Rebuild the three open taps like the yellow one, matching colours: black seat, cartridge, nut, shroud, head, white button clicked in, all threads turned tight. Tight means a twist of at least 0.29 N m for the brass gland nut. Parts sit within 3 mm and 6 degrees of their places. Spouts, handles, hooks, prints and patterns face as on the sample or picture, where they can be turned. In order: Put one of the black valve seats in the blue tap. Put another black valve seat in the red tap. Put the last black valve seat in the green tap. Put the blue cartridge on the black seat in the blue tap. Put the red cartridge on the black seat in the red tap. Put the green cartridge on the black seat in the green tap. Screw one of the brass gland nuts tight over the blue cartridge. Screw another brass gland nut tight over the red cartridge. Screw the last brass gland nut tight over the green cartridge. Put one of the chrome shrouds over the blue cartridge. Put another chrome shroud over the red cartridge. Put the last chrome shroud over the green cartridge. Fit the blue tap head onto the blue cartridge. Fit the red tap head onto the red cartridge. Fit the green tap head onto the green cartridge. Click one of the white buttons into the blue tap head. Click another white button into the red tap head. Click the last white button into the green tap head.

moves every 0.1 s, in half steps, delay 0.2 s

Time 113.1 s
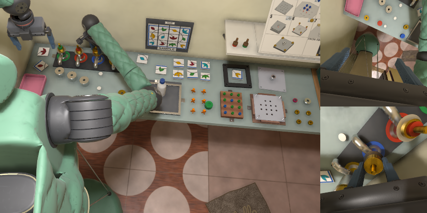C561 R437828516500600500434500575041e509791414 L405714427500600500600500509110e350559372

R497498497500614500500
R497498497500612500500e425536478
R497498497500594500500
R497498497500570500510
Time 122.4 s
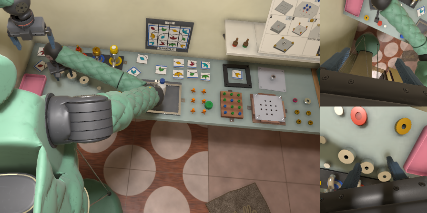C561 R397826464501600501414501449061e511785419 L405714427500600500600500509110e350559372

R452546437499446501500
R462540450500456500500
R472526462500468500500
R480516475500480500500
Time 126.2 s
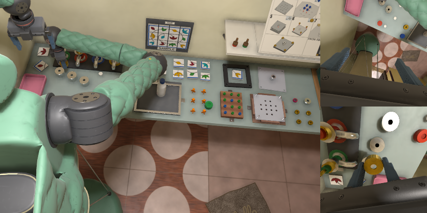C561 R401817494500600499543499410042e516756443 L405714427500600500600500509110e350559371

R537472594503460500500
R534480586500466500500e493462524
R530490570500472500500e489470520
R518500548501480499500
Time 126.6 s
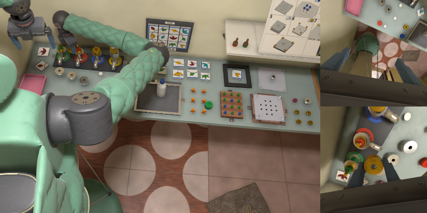C561 R409812513500600499565500424042e517747448 L405714427500600500600500509110e350559371

R511506529503488500500
R503504511501494501500
R501498501500498500500
hold
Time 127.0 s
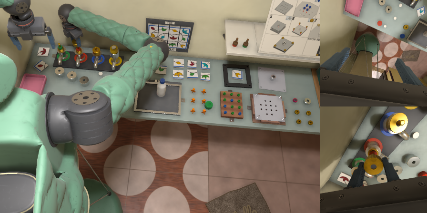C561 R412814518500600500571500430042e517744449 L405714427500600500600500509110e350558371

hold
R497508497
R496520499
R497528497
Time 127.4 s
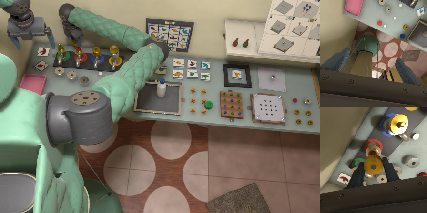C561 R412814518500600500571500430042e517744450 L405714427500600500600500509110e350558371

R497528497
R499526499
R499522499
R500520497
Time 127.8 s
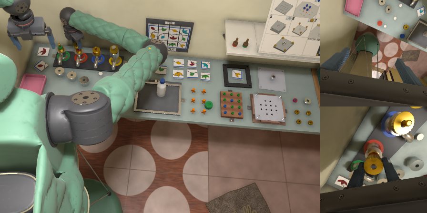C561 R411821518500600500571500430042e515747449 L405714427500600500600500509110e350558371

R498520496
R499518499
R499516499
hold
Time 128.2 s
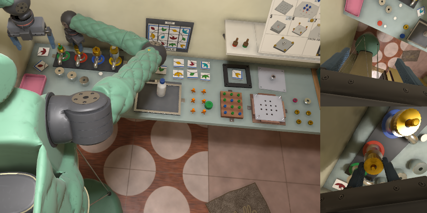C561 R411826519500600500571500430042e514749448 L405714427500600500600500509110e350558371

hold
hold
R499496499500544500500
R499496499500590500500
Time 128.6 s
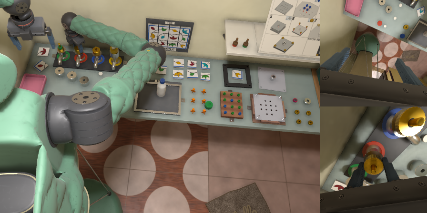C561 R411827518500600500571500430042e514750448 L405714427500600500600500509110e350558371

R499496499500612500500e484532488
R497496497500612500500
R497496497500612500500
R497496497500612500500
